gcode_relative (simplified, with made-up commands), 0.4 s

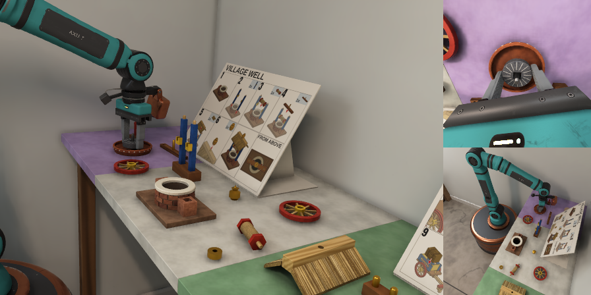R 504 15 28, 0 0 -100, -15 99 0, 57. Camera -79 -1075 396, 62 73 -29, 77 -63 8

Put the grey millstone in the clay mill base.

G91 G1 X0.1 Y-0.4 Z-3.5 A0.0 B0.0 C0.0 S47.0
